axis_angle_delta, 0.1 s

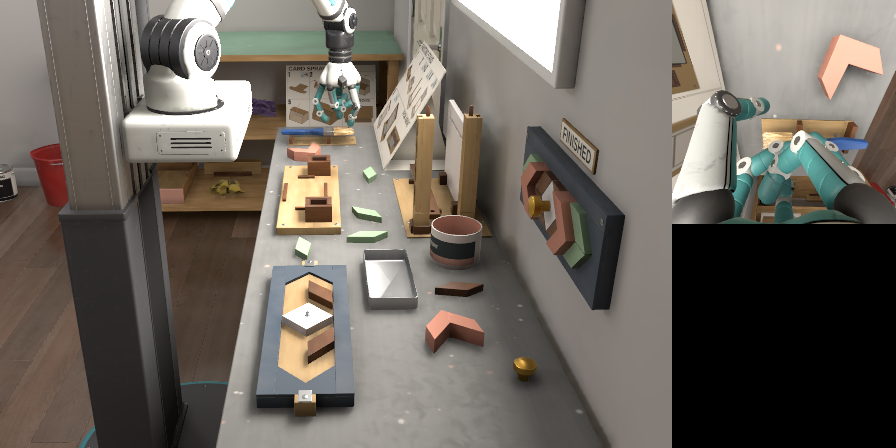R 366 516 86, 0 -1 -100, -61 79 -1, 65, tips 0 -40 146, -21 7 87, 24 32 147, -24 33 147, 14 5 111. Base. Camera 325 -1373 622, 1 91 -41, 100 -2 0

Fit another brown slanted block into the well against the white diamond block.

position: -0.5 6.1 -0.1; rotation: 0.04 0.00 1.00 11.1; thumb: 0.0 0.0 0.0; index: 0.1 0.0 0.6; middle: 0.0 0.0 0.0; ring: 0.0 0.0 0.0; little: 0.6 0.1 -1.3
